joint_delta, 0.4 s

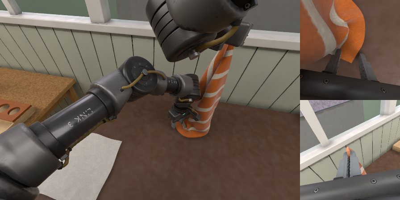R joints 153 -16 -135 112 -79 -3 50, 575 -154 483, 80 -54 -26, -56 -83 0, 3. L joints 91 -22 -133 50 -54 27 -149, 568 -67 15, 0 -1 -100, -65 76 0, 40. Torso joints 729. Base. Head 9 46. Camera 129 12 627, 69 10 -72, 15 -99 0

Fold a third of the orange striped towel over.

R500500500499500500498501 L498499498498501500499493 B500500500
